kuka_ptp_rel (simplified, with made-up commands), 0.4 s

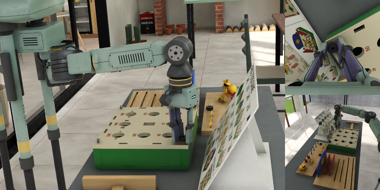R joints 71 105 -90 63 -76 97 113, 724 -392 103, 0 0 -100, -87 49 0, 25. Torso joints 564. Base. Camera 876 -1640 611, -20 94 -29, 98 18 -7

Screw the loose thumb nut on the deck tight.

PTP_REL {A1 -0.06, A2 1.76, A3 -2.90, A4 -0.02, A5 2.89, A6 -1.58, A7 43.82}
GRIP(0.4)
